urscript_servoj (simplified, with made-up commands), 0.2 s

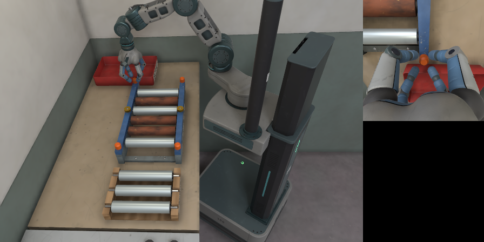R joints 19 -51 25 93 0 62 44, 564 168 115, -1 0 -100, 98 -19 -1, 38, tips 0 -28 158, 28 0 157, 0 28 157, -28 0 157. Torso joints 586. Base. Camera -333 914 933, 45 -54 -71, -80 -60 -5
servoj([0.3308, -0.8983, 0.4382, 1.6247, -0.0062, 1.0848, 0.7650])
rq_move(195)
set_thumb([0.000, -0.028, 0.158])
set_index([0.028, 0.000, 0.157])
set_middle([0.000, 0.028, 0.157])
set_ring([-0.028, 0.000, 0.157])
set_torso([0.586])
set_base([0.000, 0.000, 0.0000])

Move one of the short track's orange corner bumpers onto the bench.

servoj([0.3357, -0.9043, 0.4567, 1.6472, -0.0065, 1.0391, 0.7662])
rq_move(194)
set_thumb([0.000, -0.029, 0.158])
set_middle([0.000, 0.029, 0.157])
set_ring([-0.029, 0.000, 0.157])
set_base([0.000, 0.000, 0.0001])
